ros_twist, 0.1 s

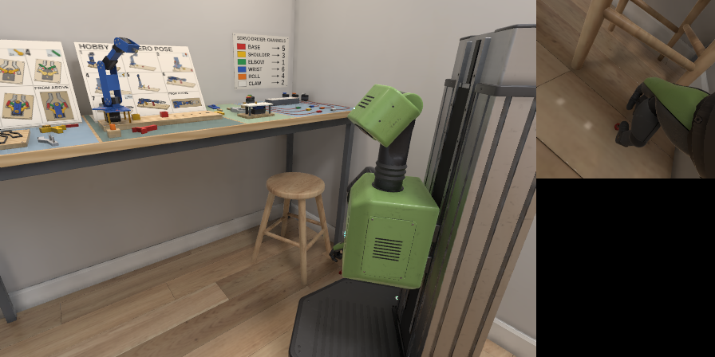R 110 -567 66, -8 12 -99, 88 -45 -13, 15, tips 17 26 107, 17 68 108, 6 44 75, -10 40 66. Base. Camera 164 661 990, 23 -90 -37, -97 -25 0

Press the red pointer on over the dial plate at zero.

twist: {linear: {x: -0.006, y: -0.016, z: 0.001}, angular: {x: -0.01, y: 0.02, z: -0.02}}
gripper: {position: 0.015}
thumb: {thumb_x: 0.000, thumb_y: 0.000, thumb_z: 0.000}
index: {index_x: 0.000, index_y: 0.000, index_z: 0.000}
middle: {middle_x: 0.000, middle_y: 0.000, middle_z: 0.000}
ring: {ring_x: 0.000, ring_y: 0.000, ring_z: 0.000}
cmd_vel: {linear: {x: 0.000, y: 0.000}, angular: {z: 0.00}}
